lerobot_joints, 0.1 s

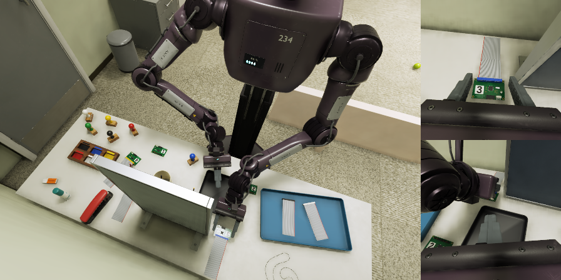R joints 34 39 -108 104 47 -36 -134, 412 -31 887, 77 36 -53, 43 -90 1, 0. L joints 13 10 -55 73 33 -38 -149, 562 50 832, 77 2 -64, 2 -100 0, 65. Torso joints 868. Base. Camera 697 21 1741, -48 -16 -87, -35 94 2
{"right_j1.pos": 33.6, "right_j2.pos": 39.5, "right_j3.pos": -107.7, "right_j4.pos": 103.9, "right_j5.pos": 46.6, "right_j6.pos": -36.0, "right_j7.pos": -134.4, "right_grip.pos": 0, "left_j1.pos": 12.8, "left_j2.pos": 10.4, "left_j3.pos": -54.7, "left_j4.pos": 72.5, "left_j5.pos": 32.5, "left_j6.pos": -37.8, "left_j7.pos": -148.8, "left_grip.pos": 59, "t1.pos": 867.7, "forward.pos": 0.0, "left.pos": 0.0, "turn_left.pos": 0.0}

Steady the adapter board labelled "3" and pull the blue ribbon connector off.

{"right_j1.pos": 33.6, "right_j2.pos": 39.5, "right_j3.pos": -107.7, "right_j4.pos": 103.9, "right_j5.pos": 46.5, "right_j6.pos": -36.0, "right_j7.pos": -134.4, "right_grip.pos": 0, "left_j1.pos": 12.7, "left_j2.pos": 10.5, "left_j3.pos": -54.6, "left_j4.pos": 72.7, "left_j5.pos": 32.4, "left_j6.pos": -37.7, "left_j7.pos": -148.8, "left_grip.pos": 59, "t1.pos": 867.7, "forward.pos": 0.0, "left.pos": 0.1, "turn_left.pos": 0.0}
